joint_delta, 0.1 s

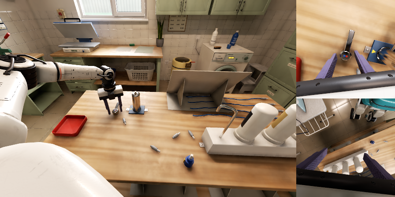R joints 154 33 -126 71 -43 112 -149, 418 -268 480, 0 0 -100, 0 100 0, 128. L joints 102 71 -124 79 -81 69 61, 449 522 24, 0 0 -100, 82 -57 0, 62. Torso joints 390. Head 35 38. Camera 141 50 531, 64 45 -62, 58 -82 0

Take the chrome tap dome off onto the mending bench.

L540507521514493558480504
